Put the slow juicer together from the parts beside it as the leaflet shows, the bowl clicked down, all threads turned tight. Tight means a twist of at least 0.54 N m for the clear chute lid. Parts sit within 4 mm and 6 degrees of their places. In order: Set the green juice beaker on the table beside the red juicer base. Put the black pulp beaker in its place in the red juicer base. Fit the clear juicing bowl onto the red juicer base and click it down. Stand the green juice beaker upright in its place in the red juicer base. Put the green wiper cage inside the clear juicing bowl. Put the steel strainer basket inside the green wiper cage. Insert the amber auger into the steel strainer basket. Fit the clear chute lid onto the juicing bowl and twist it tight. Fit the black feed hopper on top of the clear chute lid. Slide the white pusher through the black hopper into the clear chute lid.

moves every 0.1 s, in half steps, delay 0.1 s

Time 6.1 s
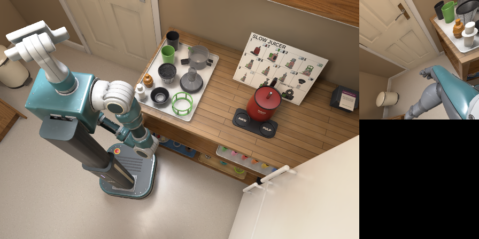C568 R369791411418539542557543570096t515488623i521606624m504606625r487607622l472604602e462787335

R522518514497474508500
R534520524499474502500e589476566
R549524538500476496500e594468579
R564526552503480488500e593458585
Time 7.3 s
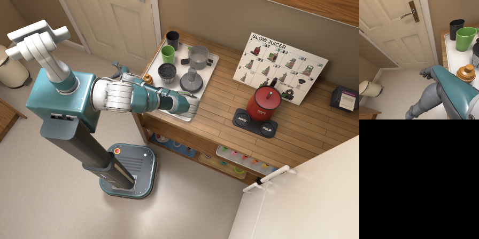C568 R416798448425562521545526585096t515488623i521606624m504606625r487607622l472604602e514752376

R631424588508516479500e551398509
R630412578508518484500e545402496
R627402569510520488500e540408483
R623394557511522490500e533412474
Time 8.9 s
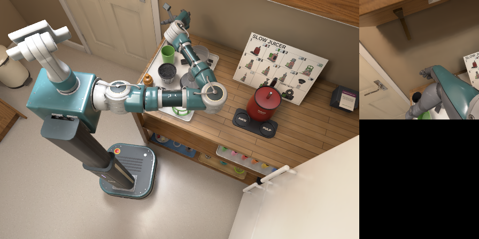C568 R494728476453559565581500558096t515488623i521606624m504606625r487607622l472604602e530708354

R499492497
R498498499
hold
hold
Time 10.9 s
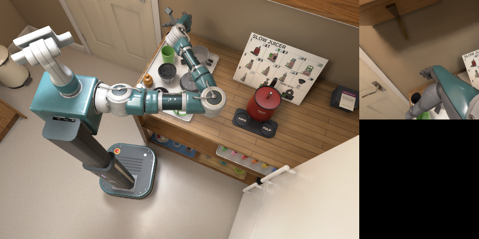C568 R495736476454559566582500558096t515488623i521606624m504606625r487607622l472604602e530716354

R497536498e499536497
R497534498e499534497
R497532498e499532497
R497530498e499532497
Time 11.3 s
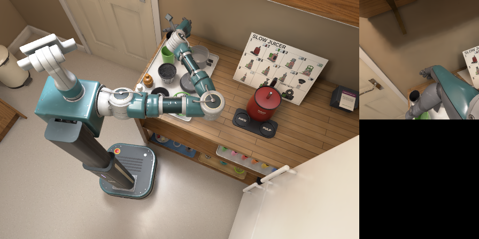C568 R495743476454559566582500558096t515488623i521606624m504606625r487607622l472604602e530722354

R497530498e499534497
R497532498e499534497
R497532498e499534497
R497534498e499534497
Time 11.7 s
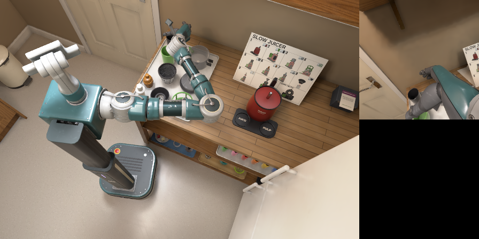C568 R495750476454559566582500558096t515488623i521606624m504606625r487607622l472604602e530729354

R497532498e499534497
R498530499e499534497
R498532499e499534497
R497534498e499534497
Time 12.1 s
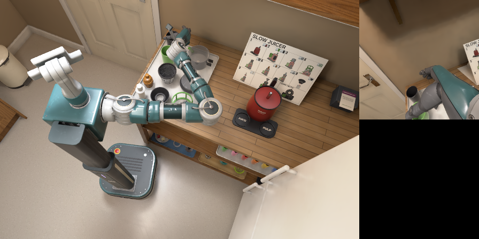C568 R495757476454559566582500558096t515488623i521606624m504606625r487607622l472604602e530736354

R497532498e499534497
R497534498e499534497
R497534498e499534497
R497534498e499532497
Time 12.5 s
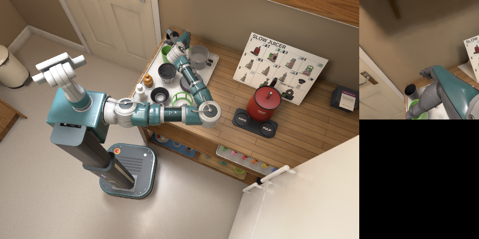C568 R495765476454559566582500558096t515488623i521606624m504606625r487607622l472604602e530745354

R497532498e499532497
R498530499e499532497
R498530499e499532497
R498528499e502532497
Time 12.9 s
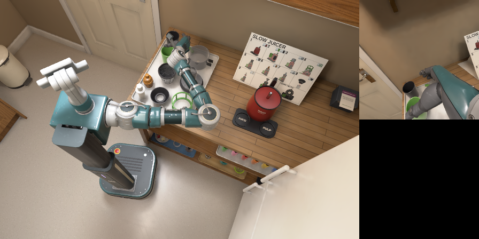C568 R495772476454559566582500558096t515488623i521606624m504606625r487607622l472604602e530752354

R497532498e499532497
R497532498e499532497
R497532498e499532497
R497530498e499532497
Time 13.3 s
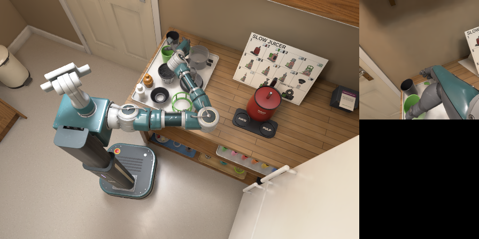C568 R495779476454559566582500558096t515488623i521606624m504606625r487607622l472604602e530758354

R497530498e499532497
R498530499e499532497
R498530499e499532497
R498530499e502532497
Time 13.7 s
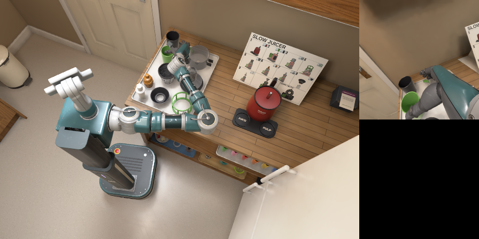C568 R495784476454559566582500558096t515488623i521606624m504606625r487607622l472604602e530763354

R497524498e502532497
R497514498e499526497
Re499514497
hold
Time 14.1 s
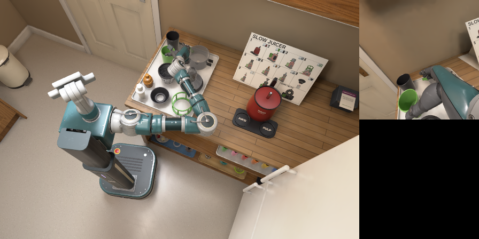C568 R495790476454559566582500558096t515488623i521606624m504606625r487607622l472604602e530770354

hold
R494506501
R478532517t500503501i500499500m500499500r500498500l500499501
R459560531t500509502i500495501m500497500
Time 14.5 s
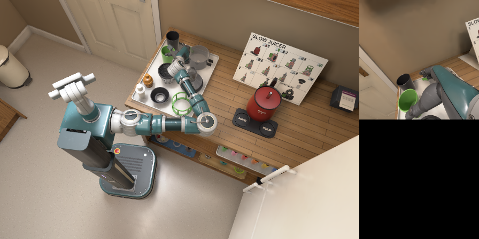C568 R494790476454559566582500557096t515488623i521606624m504606625r487607622l472604602e530771356

R455570538t500504501i500498501m500498500
R462564533t500498499i500501500
R472556529t500495499
R477550525
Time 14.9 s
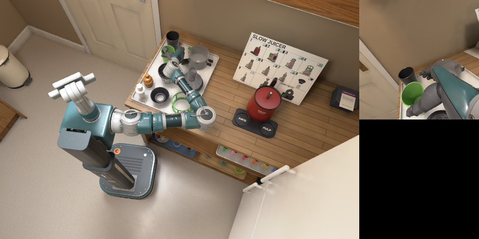C568 R486804484453559566582500558096t515492624i521604625m504604625r488605622l472603603e529777367

R482542521
R485532516
R489518510
R492510505
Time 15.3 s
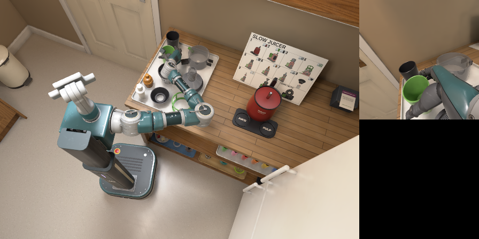C568 R483812488453559566582500558096t515489624i521604625m504604625r488605622l472603603e528781371

hold
hold
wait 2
Rt500505501i500498501m500497500r500497500
Rt500511501i500492501m500492500r500492500l500495502
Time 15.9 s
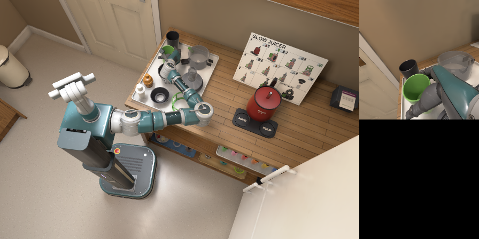C568 R482813489453559566582500558096t515491624i521604625m504603625r488604622l472603603e527782372

Rt500513500i500488500m500488500r500488500l500493504
Rt500511500i500489500m500488500r500488500
Rt500503500i500496500m500495500r500495500l501494503
Rt500505500m500499500r500496500l501493503
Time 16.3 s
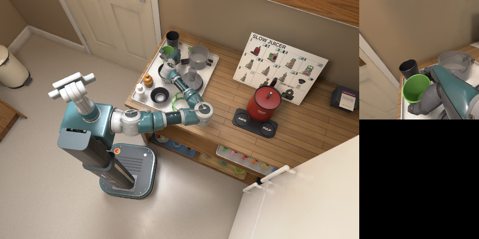C568 R482813489453559566582500558077t515501624i521592625m504593625r488591622l472596607e527782372

Rt500515501i500496501m500498500r500498500
Rt501523500i500491501m500496500
Rt501524499i500489501m500494500r500497500
Rt501522499i500488501m500493500
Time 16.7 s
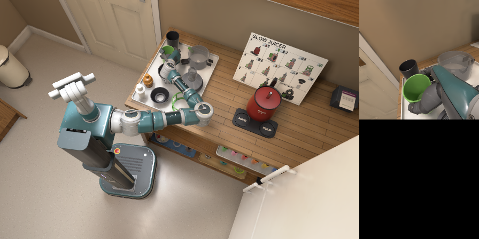C568 R482813489454559566582500558074t515504625i521593626m504594625r487591622l473590609e527782372

hold
Rt500521499
Rr500496500
hold
hold
R498498499
hold
hold
R498498499
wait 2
R498464499
R498428499
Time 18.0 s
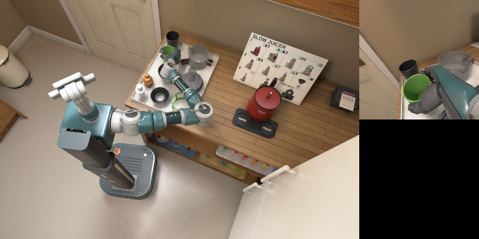C568 R483813489453559566582500558074t515504625i521593626m504594625r487590622l473590609e527782372

R499408497
R499412494e504470498
R507418485500502500500
R517424473500504500500
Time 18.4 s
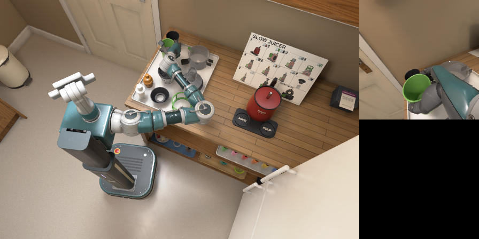C568 R483795489454559566582500557074t515504625i521593626m504594625r487590622l473590609e528777372

R536434452500510500500
R549438434500514500500
R559446422500520500500
R561450418500524500500
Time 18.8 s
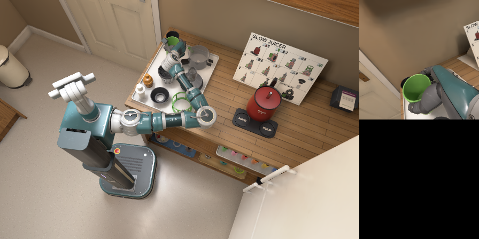C568 R492782478459559570586500551074t515504625i521593626m504594625r487590622l473590609e529772363

R564454418500526500500t499521499m501493500r501496500
R566454419500526500500
R567458417500528500500
R567466417500530500500e485490415
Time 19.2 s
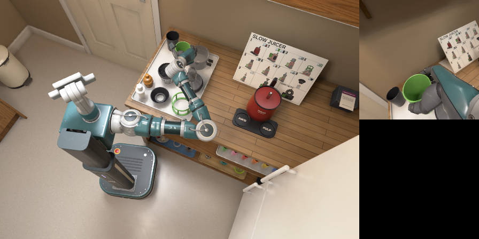C568 R508772459475559577595500531074t515504625i521593626m504594625r488590621l473590609e528766341

R570478416500530500500
R573486416500530500500
R573496416498532499500
R574502417498532499500
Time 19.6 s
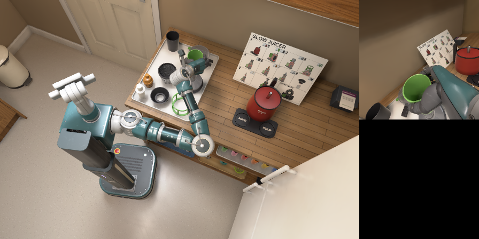C568 R524769442492559581600501509074t515504625i521593626m504594625r488590621l473590609e523764324

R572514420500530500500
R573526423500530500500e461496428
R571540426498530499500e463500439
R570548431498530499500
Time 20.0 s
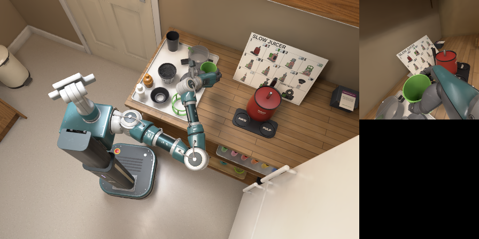C568 R539773427508559581599501490074t515504625i521593626m504594625r488590621l473590609e517762312

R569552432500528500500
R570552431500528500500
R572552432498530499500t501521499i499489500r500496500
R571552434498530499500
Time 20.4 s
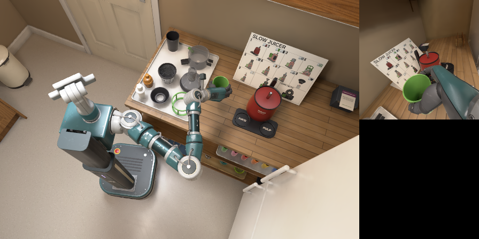C568 R554784413524559577595501470074t515504625i521593626m504594625r488590621l473590609e510762302

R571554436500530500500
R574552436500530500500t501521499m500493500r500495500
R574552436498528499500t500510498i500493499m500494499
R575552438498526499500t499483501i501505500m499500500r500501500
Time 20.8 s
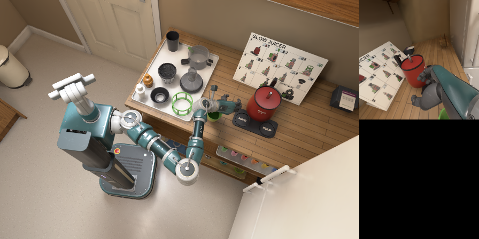C568 R572796397541559570586501449043t516525624i520580626m504585625r488586621l473590609e507763298

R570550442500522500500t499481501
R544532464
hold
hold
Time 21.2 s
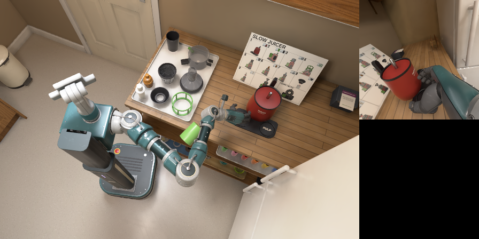C568 R583804389547559566581501441065t515507625i521587626m504587625r488588621l473590609e506764298

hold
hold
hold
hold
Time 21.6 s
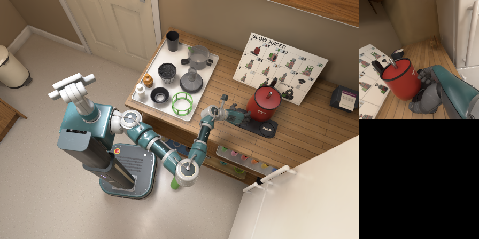C568 R583804389547559565581501441065t515507625i521587626m504587625r488588621l473590609e506764298

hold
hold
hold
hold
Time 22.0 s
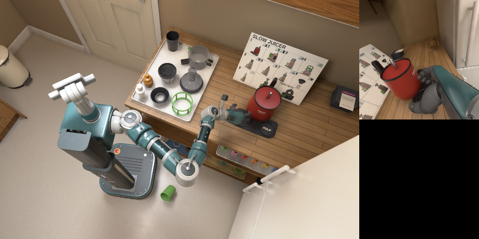C568 R583803389547559565581501441065t515507625i521587626m504587625r488588621l473590609e507764298

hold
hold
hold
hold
